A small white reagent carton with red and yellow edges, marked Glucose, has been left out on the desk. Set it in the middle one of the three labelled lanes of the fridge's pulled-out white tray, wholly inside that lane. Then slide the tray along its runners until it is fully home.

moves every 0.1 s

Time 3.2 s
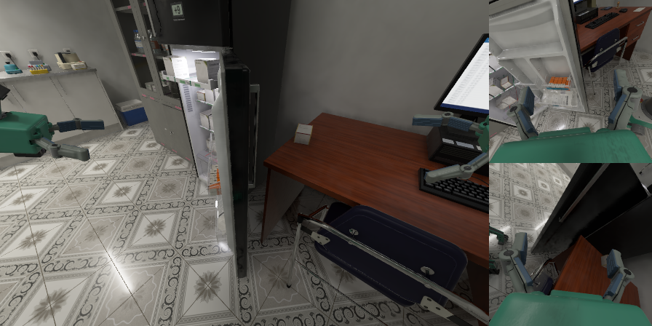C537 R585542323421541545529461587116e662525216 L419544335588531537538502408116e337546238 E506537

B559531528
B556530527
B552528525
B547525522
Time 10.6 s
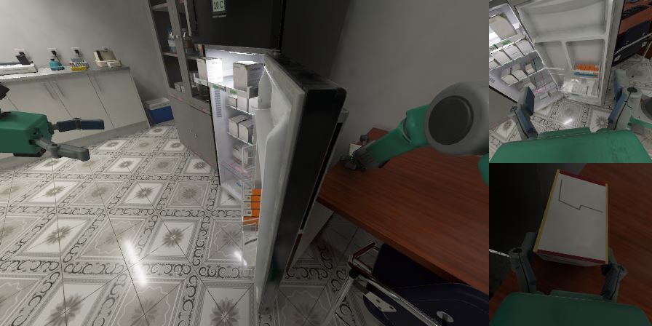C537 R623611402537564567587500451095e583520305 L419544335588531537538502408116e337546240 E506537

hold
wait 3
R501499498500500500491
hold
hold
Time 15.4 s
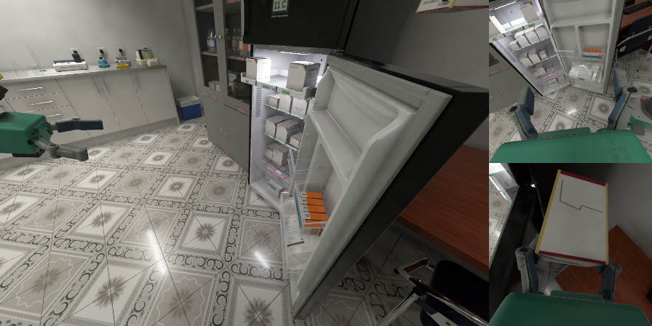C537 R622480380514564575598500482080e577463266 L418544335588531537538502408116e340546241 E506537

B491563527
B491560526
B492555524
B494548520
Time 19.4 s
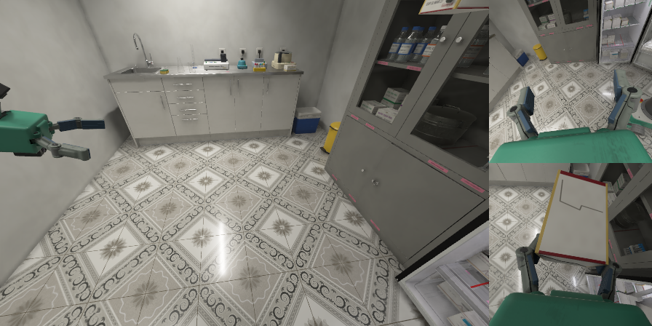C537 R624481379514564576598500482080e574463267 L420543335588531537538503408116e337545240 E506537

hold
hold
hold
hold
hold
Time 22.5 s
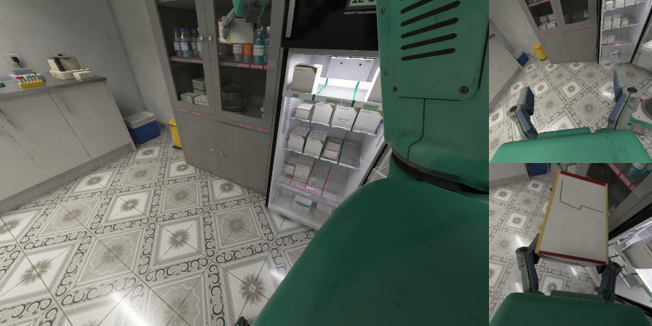C537 R499499415476564573595500531080e520456293 L368544232525531592596502473116e392546108 E454537

R554521494500517500500
R553521494500517500500
R553521495499517500500
R553522495499517500500e486506500
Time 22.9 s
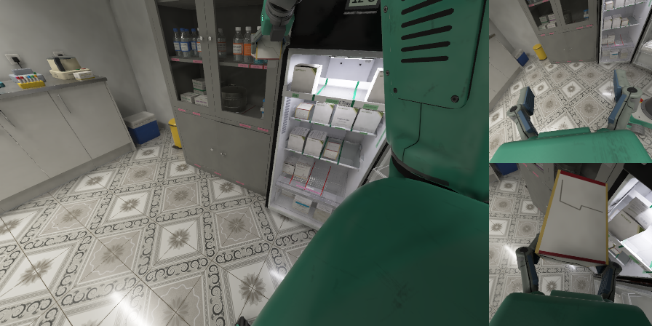C537 R521508413495564576600501506080e518457289 L368544232525531592596502473116e392546109 E454537

R553522495500516499500e483508503
R553522495500516499500e486507506
R553522494500517500500e490507510
R553522494500517500500e488509513
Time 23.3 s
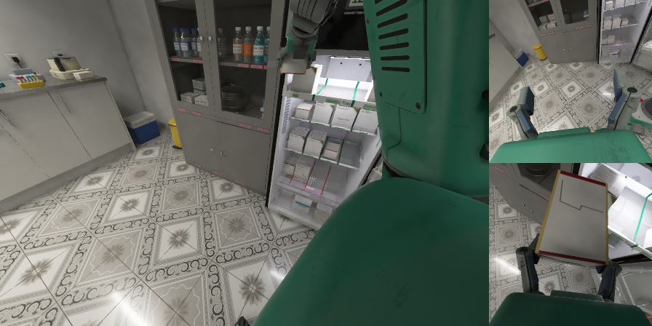C537 R543518410513564576598501482080e515459291 L368544232525531592596502473116e392545108 E454537

R553522494500516499500e489509517
R553521495500516499500e493507520
R553521497500515500500e495508525
R552521501500514500500
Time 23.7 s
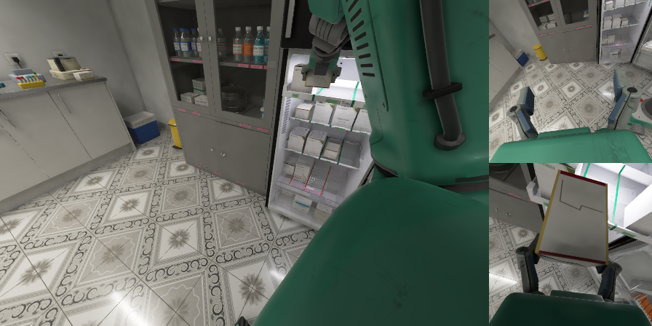C537 R565528409530564571592500461080e513461300 L368544232525531592596502473116e392546109 E454537

R549519510500512500500
R544516519500509500500
R539513528500506500500
R533509534
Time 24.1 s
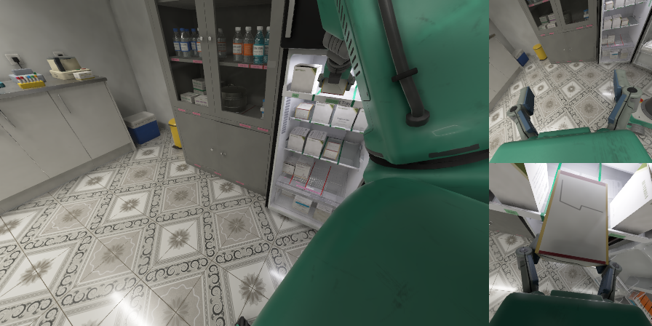C537 R583534418538565566587500450080e519464315 L368544232525531592596502473116e391546108 E454537

R527506537501501499500
R524505538
R523505539
R523505540
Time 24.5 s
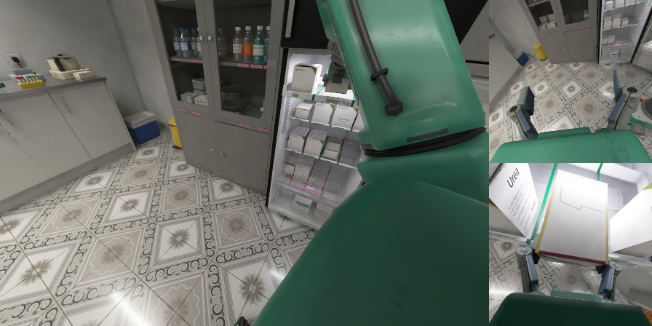C537 R593537434539564566586500449080e526471331 L367544232525531592596502473116e391546108 E454537

R522506539
R520507536
R513512524
R506516511
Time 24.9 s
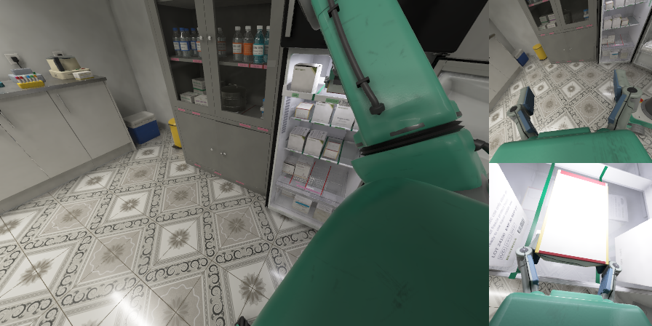C537 R600543446539564566586500449080e533480344 L367544231525531592596502473116e391546108 E454537

R501515503
R500512500
R499508500
R500504500
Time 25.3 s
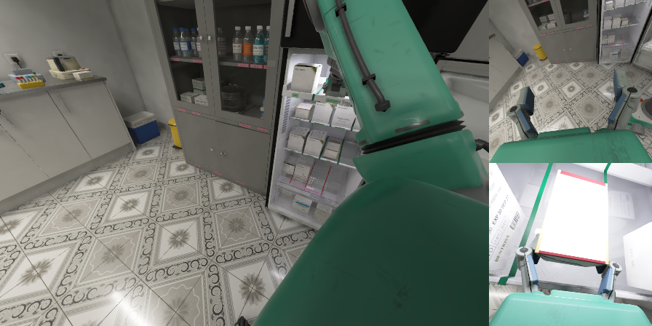C537 R600548447539564566586500450080e536481346 L367544231525531592596502473116e391546108 E454537

R500501499
hold
hold
R501499499
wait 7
R501499499500500500515
hold
hold
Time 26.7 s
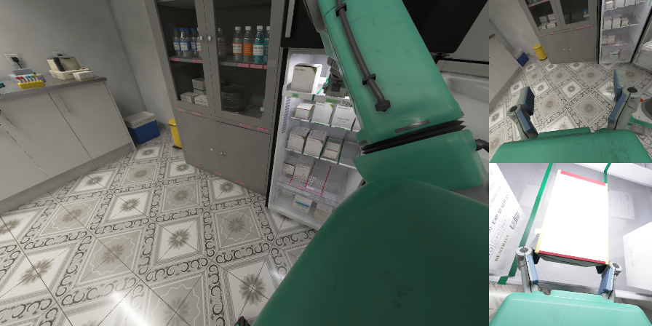C537 R600548447539564566586500450080e536481346 L367544232525531592596502473116e391546108 E454537

hold
hold
hold
R500498498
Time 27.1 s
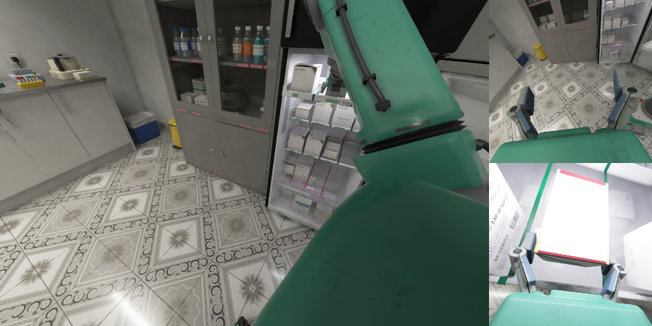C537 R600548447539564566586500450099e536481346 L367544231525531592596502473116e391546108 E454537

R496496493501500500500
R490493485502500499500
R482486473504500498500
R478483465507501497465
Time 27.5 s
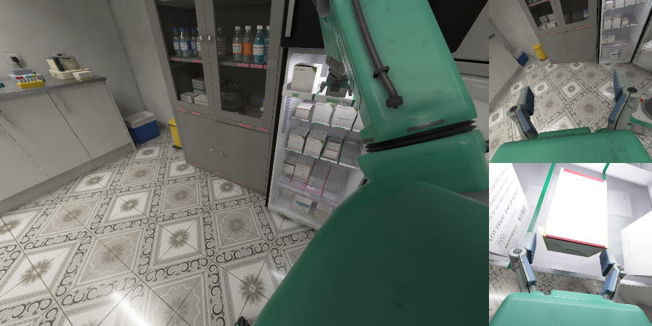C537 R596545441540561568587500450099e535474339 L367544231525531592596502473116e391546108 E454537

R479489463510501495500e532461458
R482498466512500492460
R486512475513500491460
R490524484514500492460
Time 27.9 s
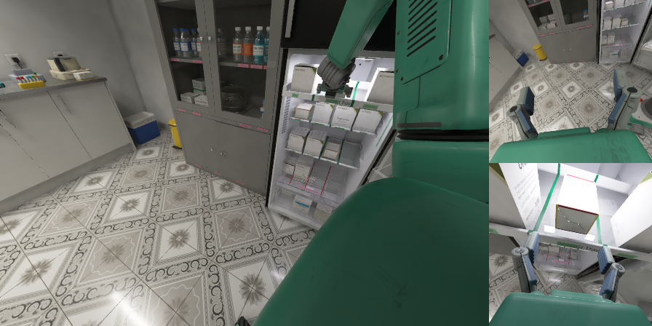C537 R588544427546545577586500449084e553462326 L367544232525531592596502473116e391546109 E454537

R494528494512499494460
R499522500508499496460
R503512501504500498460
R502504500501500499460
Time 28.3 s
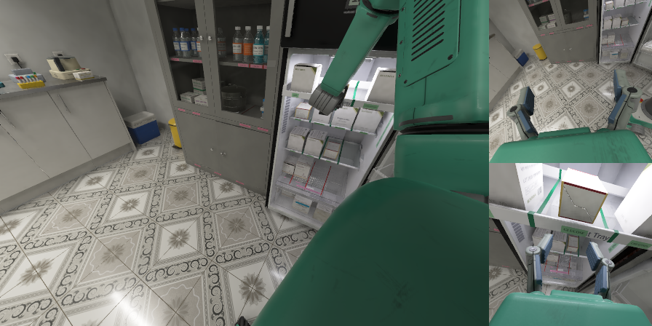C537 R586554426548531582586500450052e560467333 L367543232525531592596502473116e391545108 E454537

R501500499500500500460
R501498499500500500471
hold
hold
